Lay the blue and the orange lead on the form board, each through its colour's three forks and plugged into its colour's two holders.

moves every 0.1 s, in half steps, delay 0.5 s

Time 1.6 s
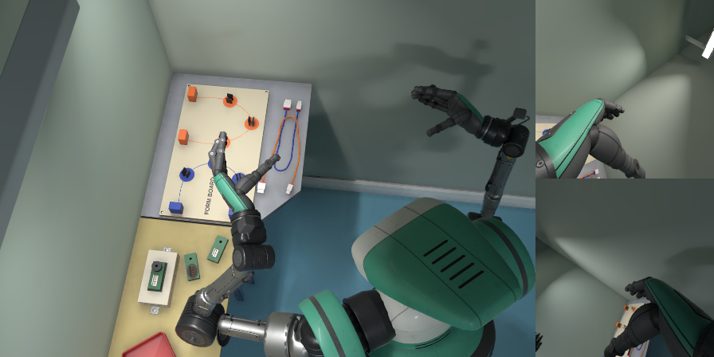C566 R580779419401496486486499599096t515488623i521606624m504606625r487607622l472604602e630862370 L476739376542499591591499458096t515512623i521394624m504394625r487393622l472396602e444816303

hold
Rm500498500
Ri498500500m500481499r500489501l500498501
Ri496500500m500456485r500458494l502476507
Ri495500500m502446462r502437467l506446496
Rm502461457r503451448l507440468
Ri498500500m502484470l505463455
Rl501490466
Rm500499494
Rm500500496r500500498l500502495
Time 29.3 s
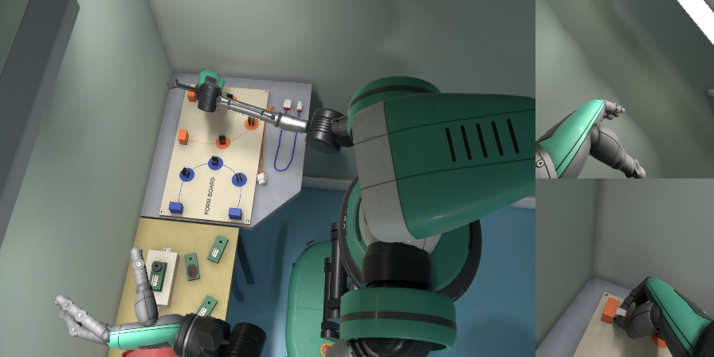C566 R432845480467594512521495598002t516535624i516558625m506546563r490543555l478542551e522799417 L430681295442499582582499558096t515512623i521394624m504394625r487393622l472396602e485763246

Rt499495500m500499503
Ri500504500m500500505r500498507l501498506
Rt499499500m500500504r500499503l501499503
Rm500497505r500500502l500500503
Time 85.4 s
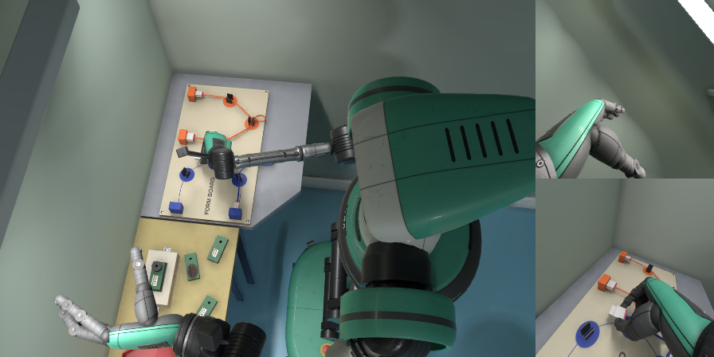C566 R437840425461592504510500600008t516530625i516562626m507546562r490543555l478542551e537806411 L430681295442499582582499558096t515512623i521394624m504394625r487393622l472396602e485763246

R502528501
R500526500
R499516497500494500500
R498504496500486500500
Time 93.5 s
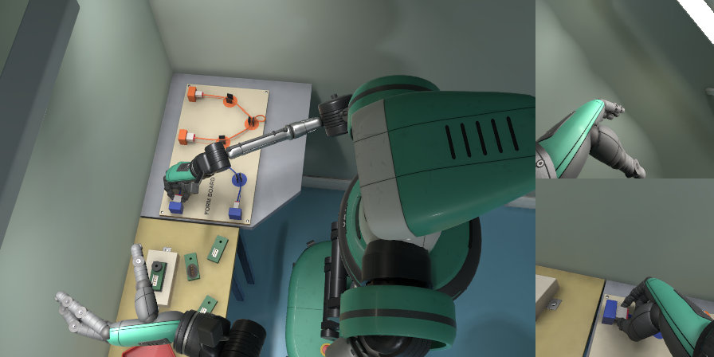C566 R419844394484593468408497538006t511533623i515563627m507545563r490543556l478542551e531798427 L430681297442499582582499558096t515512623i521394624m504394625r487393622l472396602e485763246

R497502501500476500500
R497500501498480499500
R498500499
R498500499500496500500
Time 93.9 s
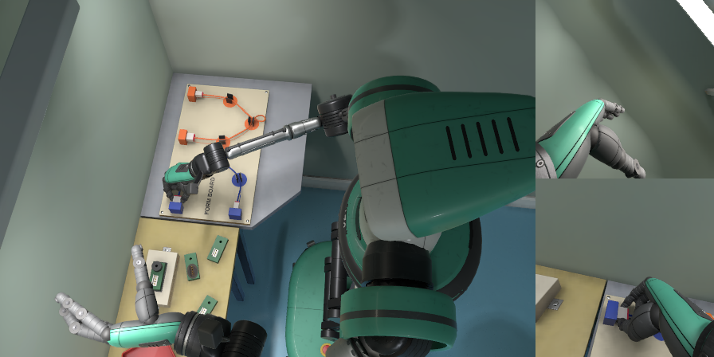C566 R419845394485593467407497535006t510533623i515562627m507545563r490543556l478542551e530798427 L431681296442499582582499558096t515512623i521394624m504394625r487393622l472396602e485763246

hold
hold
hold
hold
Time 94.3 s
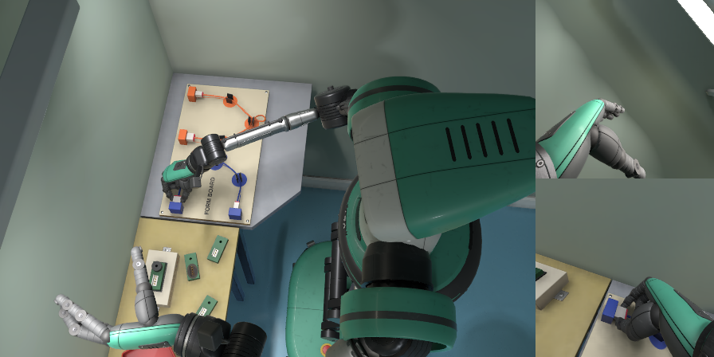C566 R418845395490593465402497521007t515532624i515562627m507545563r490543556l478542551e528794432 L430681296442499582582499558096t515512623i521394624m504394625r487393622l472396602e485763246

hold
Rt505518494i503481493
Rt499500500i500499500
Rt500499500i500501500
Rt501499500i500502500
Rt501499500i500502500
Rt501498500i500502500
Rt501493500i500507499m500499504r500498503l501498503
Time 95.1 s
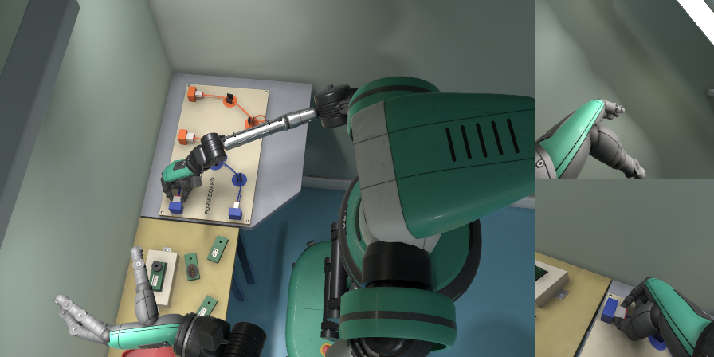C566 R418845395490593465402497520007t515531624i516562627m507545563r490543556l478542551e528794432 L430681296442499582582499558096t515512623i521394624m504394625r487393622l472396602e485763246

Rt500493500r500499503l500499503
Rt500496500m500498507r500498507l500499503
Rt499500500i500501500m499500506l501497503
Rt500501500m499500506r500500504l501498504
Rr500500502
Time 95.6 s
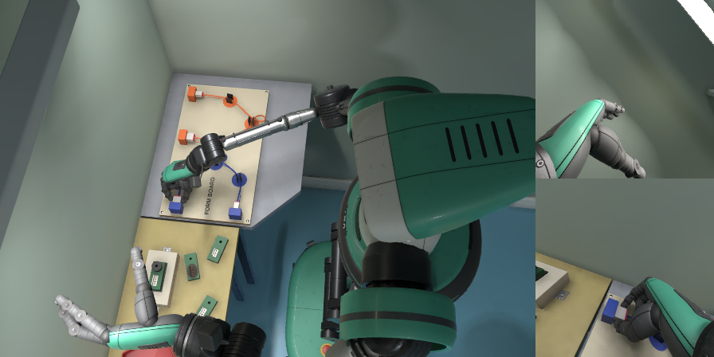C566 R418845394490593465402497520013t515527625i515566627m507545563r490543556l478542551e528794432 L430681295442499582582499558096t515512623i521394624m504394625r487393622l472396602e485763246

Rr500500502
Rl501500502
hold
R500494500
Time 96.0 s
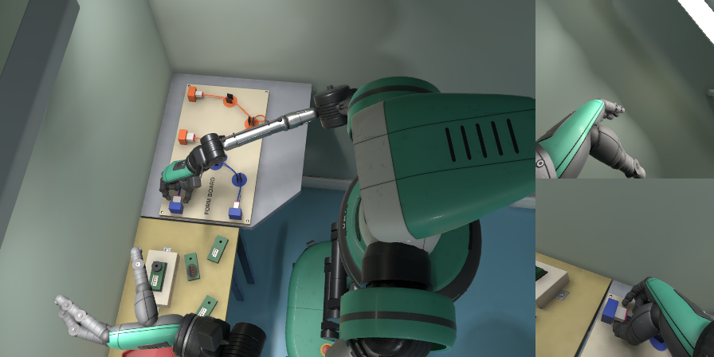C566 R418845394490593465402497520020t515523625i515571626m506543572r490541564l479538556e528794432 L430681295442499582582499558096t515512623i521394624m504394625r487393622l472396602e485763246

R500484500m500501501
R503468502500502500500
R509454504500506500500
R528456509500514500500
R550470519498524499500e549502524
R566484523497532501500l500500501
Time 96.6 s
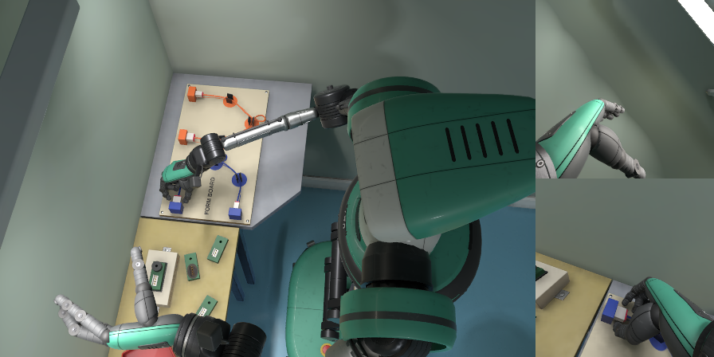C566 R418844394490593465402497520019t515523625i516571626m506543573r490541566l479539559e528794432 L430681295442499582582499558096t515512623i521394624m504394625r487393622l472396602e485763246

R571488526497536501500
R571490526498536499500
R570492525498536499500
R570492525498536499500
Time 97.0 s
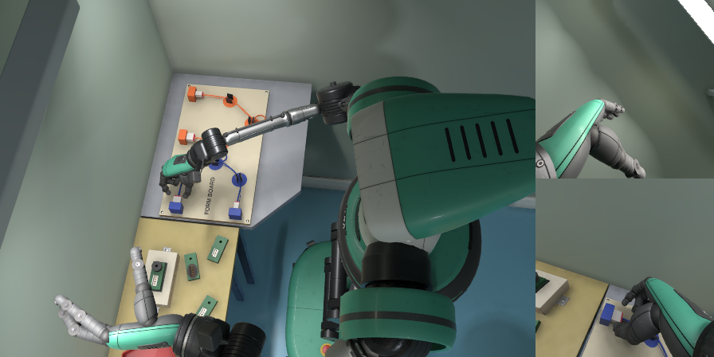C566 R421836395488593466403497526020t515523625i516571626m506544574r490541566l479539559e531793435 L430681295442499582582499558096t515512623i521394624m504394625r487393622l472396602e485763246

R570492525498536499500
R570492525498536499500
R570494525500536500500e559496491
R570494525501536498500
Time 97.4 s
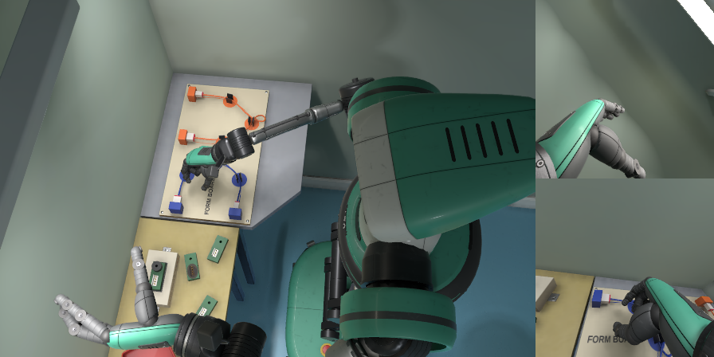C566 R436833401479593468413497549020t515523625i516571626m506544574r490541566l479539560e546795438 L430681296442499582582499558096t515512623i521394624m504394625r487393622l472396602e485763246

R570492525499536497500
R570492525498536499500
R570492525498536499500
R570494525498534499500e554490481
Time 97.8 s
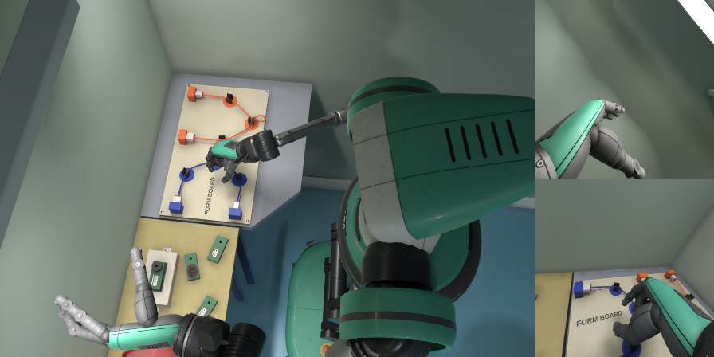C566 R450831407471592474429498571020t515523625i516571626m506544574r490541566l479539560e560796436 L430681295442499582582499558096t515512623i521394624m504394625r487393622l472396602e485763246

R566494523498534499500e548490482
R554494520499530497500
R539496514501520498500
R522500507501510498500
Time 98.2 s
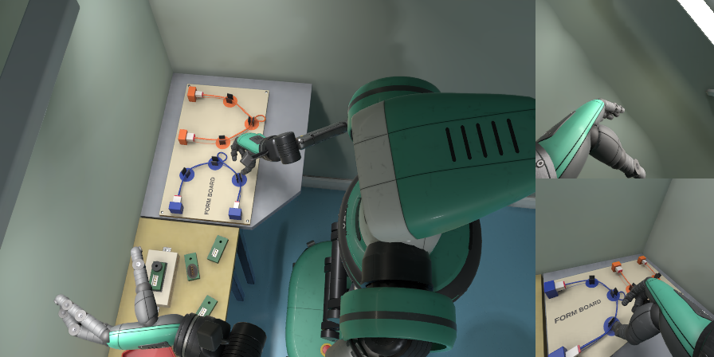C566 R465829412465592482451499587020t515523625i516571626m506544574r490541566l479539560e573795433 L430681295442499582582499558096t515512623i521394624m504394625r487393622l472396602e485763246

R508502503500504500500
hold
R500500500
hold
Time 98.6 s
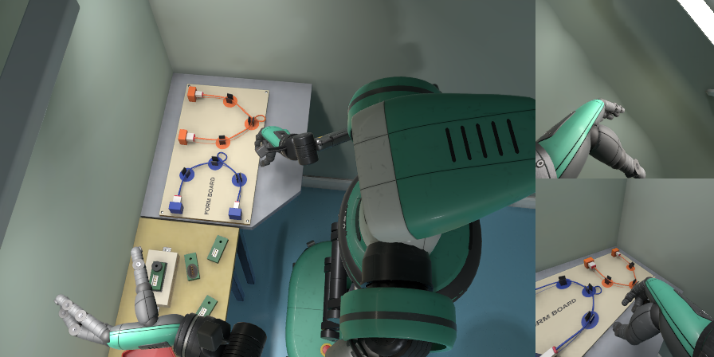C566 R479827417462592490473500596020t515523625i516571626m506544574r490541566l479539560e584793429 L430681296442499582582499558096t515512623i521394624m504394625r487393622l472396602e485763246

hold
hold
hold
hold
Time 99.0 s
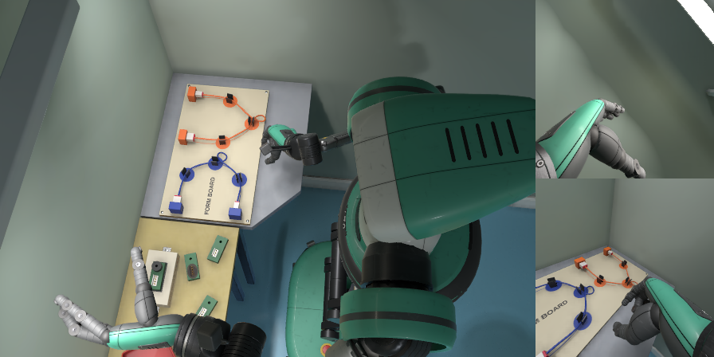C566 R482827418461592492478499597020t515523625i516571626m506544574r490541566l479539560e586792428 L430681295442499582582499558096t515512623i521394624m504394625r487393622l472396602e485763246

hold
hold
hold
hold
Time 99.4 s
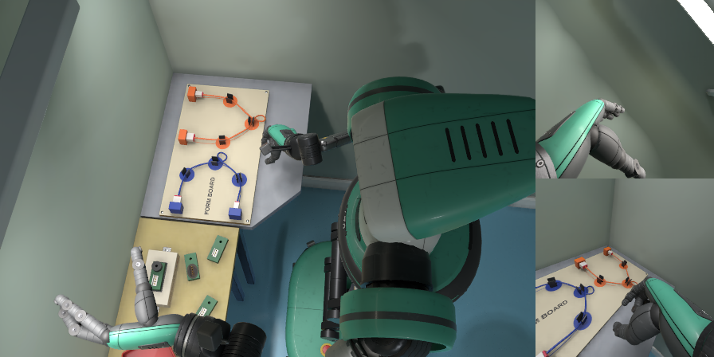C566 R482827418462592492478499597020t515523625i516571626m506544574r490541566l479539560e586792428 L430681295442499582582499558096t515512623i521394624m504394625r487393622l472396602e485763246

hold
hold
hold
hold
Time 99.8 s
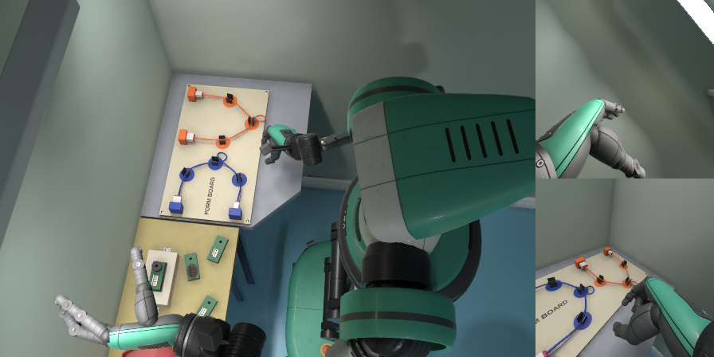C566 R482827418462592492478499597020t515523625i516571626m506544574r490541566l479539560e586792428 L430681295442499582582499558096t515512623i521394624m504394625r487393622l472396602e485763246

done
